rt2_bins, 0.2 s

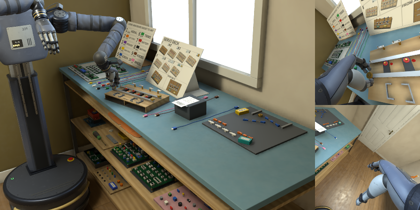R 435 73 1168, 0 0 -100, 100 0 0, 96, tips 15 -12 123, 21 106 124, 4 106 125, -13 107 122, -28 104 102. L 298 415 864, 0 0 -100, 67 -74 0, 25, tips 16 -27 124, 24 -66 125, 6 -66 125, -10 -41 59, -22 -40 55. Base. Camera 2042 -324 1544, -79 46 -40, 52 85 -5

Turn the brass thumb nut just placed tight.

0 128 128 128 128 128 128 0 128 128 128 128 128 128 128 128 128 128 128 128 128 128 128 128 128 128 127 128 204 189 128 128 128 128 128 128 128 128 128 128 129 130 128 129 130 128 128 128
